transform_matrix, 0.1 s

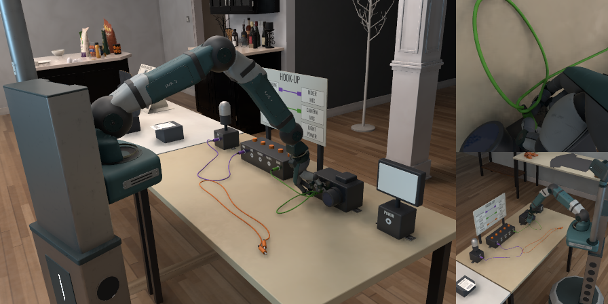R 616 -300 41, 28 -71 -64, 17 70 -70, 1, tips 19 35 107, 19 57 109, 7 46 62. Base. Camera -491 -945 672, 68 65 -35, 67 -74 -6
matrix: -0.946 0.171 0.277 0.616 -0.083 0.696 -0.713 -0.300 -0.314 -0.698 -0.644 0.041; gripper: 0.001; thumb: 0.019 0.035 0.107; index: 0.019 0.057 0.109; middle: 0.007 0.046 0.062
base: 0.000 0.000 0.000

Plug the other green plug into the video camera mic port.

matrix: -0.945 0.169 0.279 0.617 -0.086 0.696 -0.713 -0.300 -0.315 -0.698 -0.643 0.041; gripper: 0.000; thumb: 0.019 0.046 0.101; index: 0.021 0.045 0.102
